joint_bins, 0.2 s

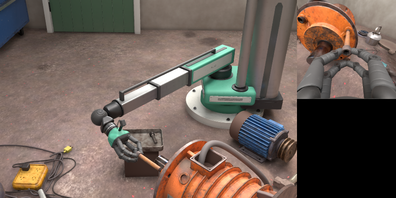R joints -48 204 204 72 -89 -12, 473 820 266, -69 65 -31, 62 76 20, 15, tips 18 -15 147, 18 16 145, -18 5 143, -18 -5 143. Torso joints 12. Camera 349 1907 1184, 6 -86 -51, -100 -6 -1

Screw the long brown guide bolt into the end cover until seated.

128 125 125 127 127 213 1 128 128 128 128 126 126 128 127 127 128 129 127 128
